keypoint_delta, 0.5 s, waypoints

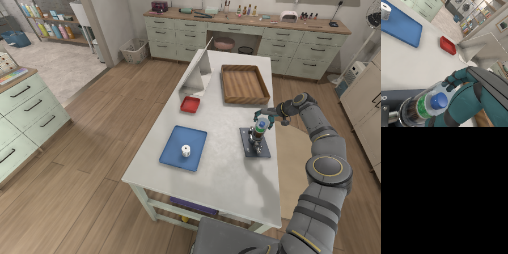R 353 599 563, 0 100 0, -67 0 75, 60, tips 10 2 104, 18 75 105, 3 75 105. Base. Head 16 48. Camera 1554, 0 74 67, 100 0 0

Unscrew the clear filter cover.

R500500501473500478528501522t503498500i499504500m500503500 B500500500
